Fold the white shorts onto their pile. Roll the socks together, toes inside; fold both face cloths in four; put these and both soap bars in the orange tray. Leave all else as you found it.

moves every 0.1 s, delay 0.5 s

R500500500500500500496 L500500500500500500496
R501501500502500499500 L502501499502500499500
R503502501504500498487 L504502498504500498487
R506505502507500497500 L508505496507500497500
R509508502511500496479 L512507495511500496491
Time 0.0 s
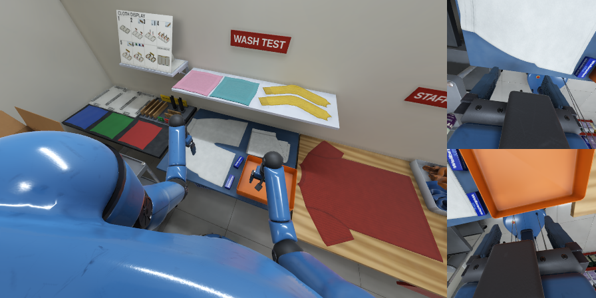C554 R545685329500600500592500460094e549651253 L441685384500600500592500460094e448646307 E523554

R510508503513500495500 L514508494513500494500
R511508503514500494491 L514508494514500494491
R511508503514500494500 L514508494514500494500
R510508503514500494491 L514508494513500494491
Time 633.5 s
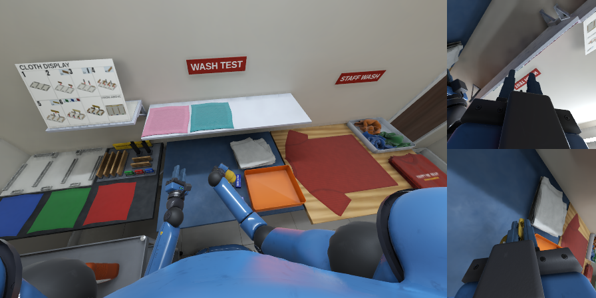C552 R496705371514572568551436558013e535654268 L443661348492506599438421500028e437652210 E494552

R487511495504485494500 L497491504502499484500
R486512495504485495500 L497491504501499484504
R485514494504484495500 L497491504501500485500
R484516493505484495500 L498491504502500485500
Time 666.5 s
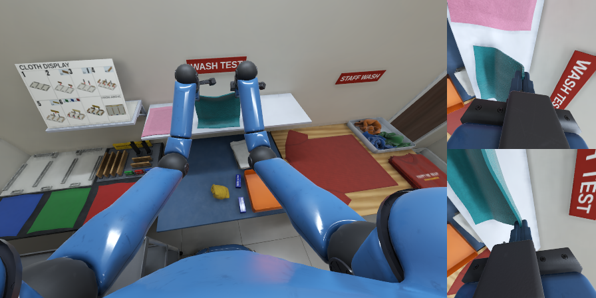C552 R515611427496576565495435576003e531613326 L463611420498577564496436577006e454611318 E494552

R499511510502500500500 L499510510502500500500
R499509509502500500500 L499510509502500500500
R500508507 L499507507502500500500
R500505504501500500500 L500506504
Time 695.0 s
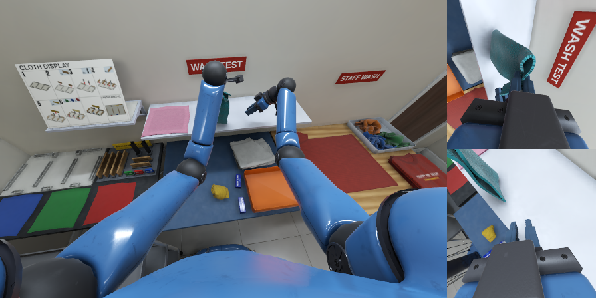C552 R530632417442577526541500591019e556614327 L490596407500571570500430571007e469611313 E494552

hold
hold
hold
L499499499
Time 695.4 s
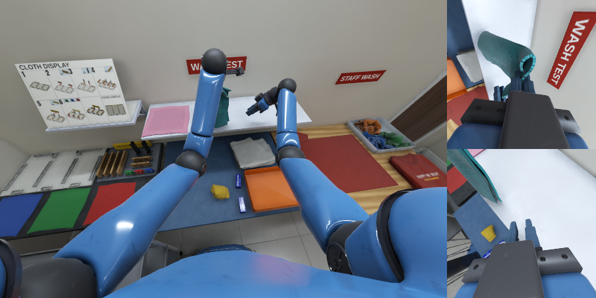C552 R531633417442577526542500591019e557614327 L490593408499574567500433574007e470606316 E494552

hold
hold
L500500499
hold
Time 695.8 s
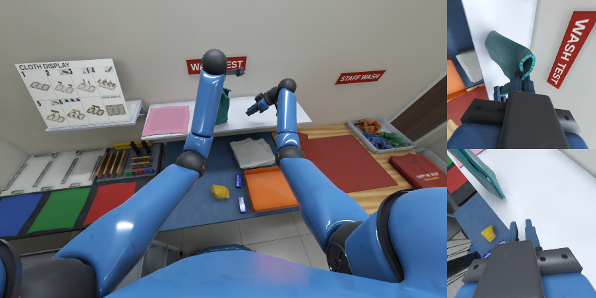C552 R531633417442577526542500591019e557614327 L490593408499574567500433574007e470606316 E494552

hold
hold
hold
hold
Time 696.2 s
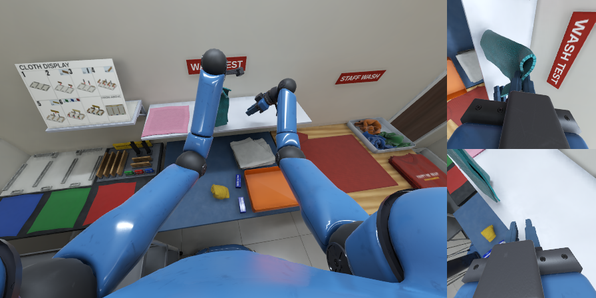C552 R531633417442577526542500591019e557614327 L490593408500574567500433574007e470606316 E494552

hold
hold
hold
hold
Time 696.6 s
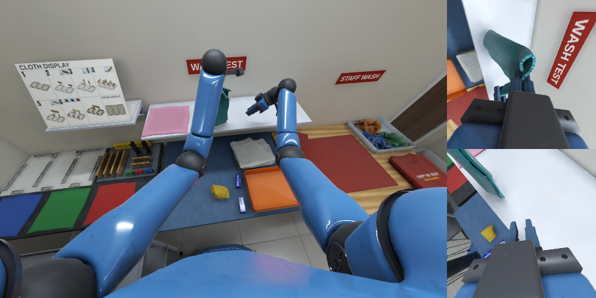C552 R531633417442577526542500591019e557614327 L490593408499574567500433574007e470606316 E494552

hold
hold
hold
hold
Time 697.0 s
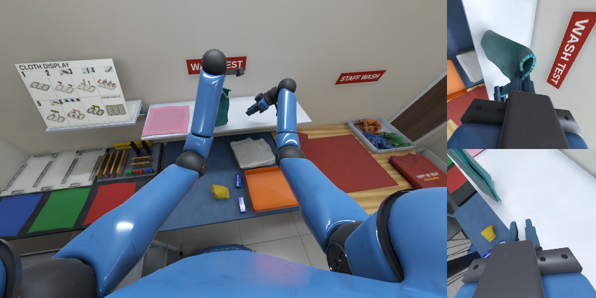C552 R531633417442577526542500591019e557614327 L490593408499574567500433574007e470606316 E494552

hold
hold
hold
hold
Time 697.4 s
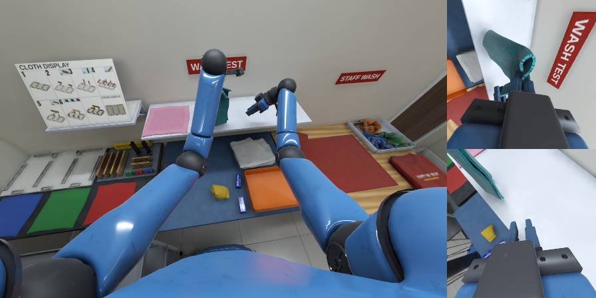C552 R531633417442577526542500591019e557614327 L490593408499574567500433574007e470606316 E494552

hold
hold
L500502500
L500506502
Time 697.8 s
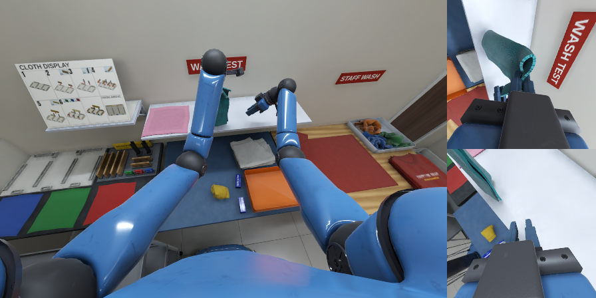C552 R531633417442577526542500591019e557614327 L490593408500574567500433574007e470606316 E494552

L499509504
L499510506
L499511508
L499511510
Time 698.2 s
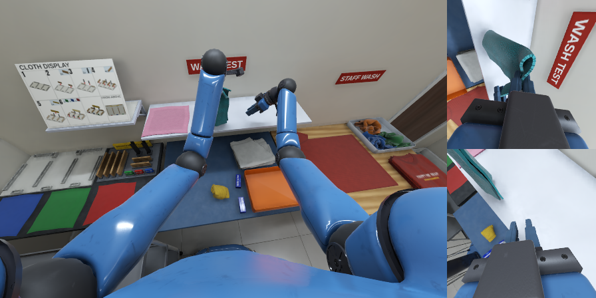C552 R531633417442577526542500591019e557614327 L490593408499574567500433574007e470606316 E494552

L499510511
L498510511
L498510511
L499510511
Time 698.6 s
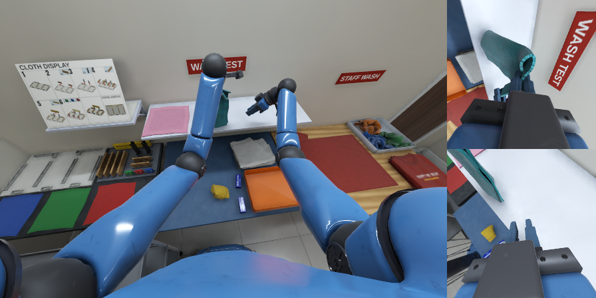C552 R531633417442577526542500591019e557614327 L490596409499574567500433574007e469607315 E494552

L499510511
L499510511
L499510511
L499510511
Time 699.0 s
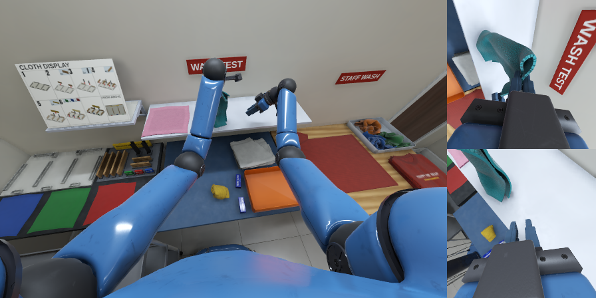C552 R531633417442577526542500591019e557614327 L489602415499574567500433574007e468607316 E494552

L498510511
L498510511
L499510511
L499510511
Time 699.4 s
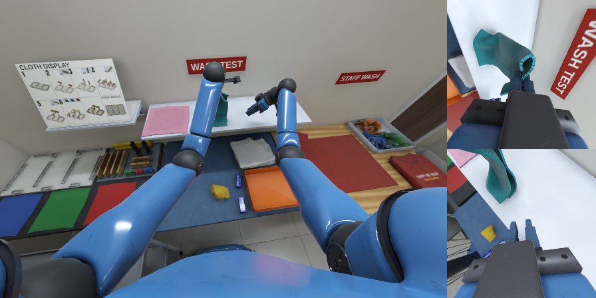C552 R531633417442577526542500591019e557614327 L489607420499574567500433574007e467606317 E494552

L499511510
L499511510501500500500
L499511510
L499511509501500500500
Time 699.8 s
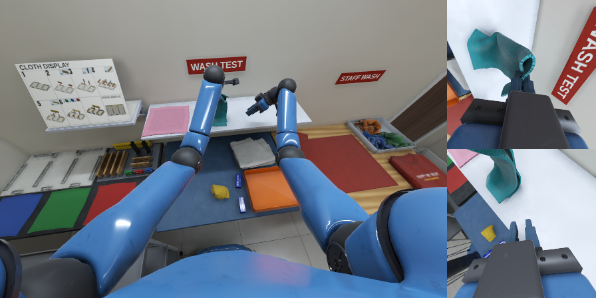C552 R531633417442577526542500591019e557614327 L488612426499574567500433574007e466604318 E494552

L499510508502500500500
L499510507
L499508506
L499505505
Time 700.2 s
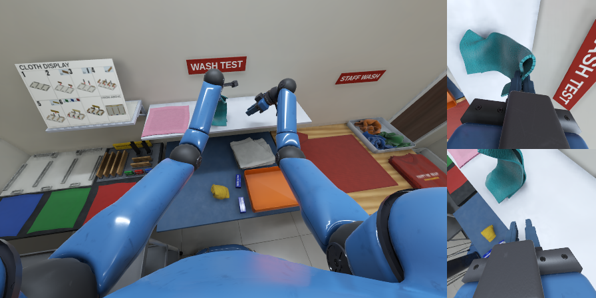C552 R531633417442577526542500591019e557614327 L488617431499574567500433574007e466601319 E494552

hold
L500500500
L500500499
hold
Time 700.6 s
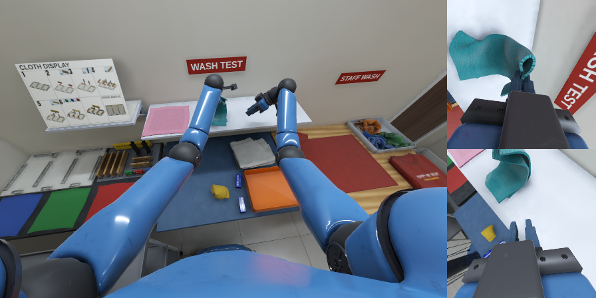C552 R531633417442577526542500591019e557614327 L487622435499572569500431572007e465600320 E494552

hold
hold
hold
hold
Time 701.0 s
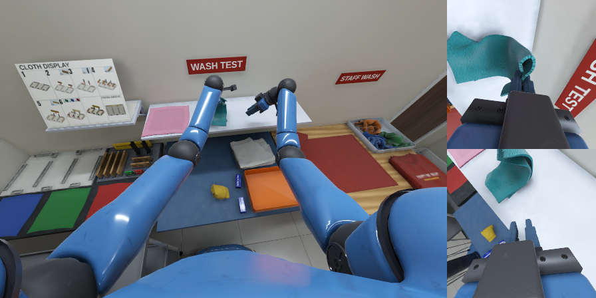C552 R531633417442577526542500591019e557614327 L487623436499572569500431572007e465599321 E494552

R501498497501502501500 L500496496
R503497493501504502505 L501492493
R504496488502505503500 L501488489
R504496485503506504508 L501484486499500500500
R504496483503507504500 L502483484498500499500
R503497483502508505504 L502482484498500499500
R502499483503509505500 L502482484
